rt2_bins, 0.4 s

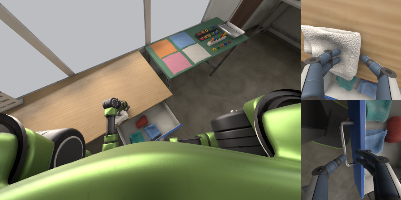R 74 -87 798, 26 13 -96, 86 42 30, 22, tips 0 -20 146, 12 19 147, -12 19 147. L 371 206 823, -9 15 -98, 51 -84 -18, 49, tips 0 33 146, 12 -33 147, -12 -33 147. Base. Head -5 66. Camera 90 -6 1663, 41 -4 -91, -9 -100 0

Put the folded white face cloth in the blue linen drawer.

0 128 128 128 128 128 128 210 128 128 128 128 128 128 128 128 128 126 132 128 134 132 128 178 128 121 128 128 134 128 128 133 128 128 128 128 128 128
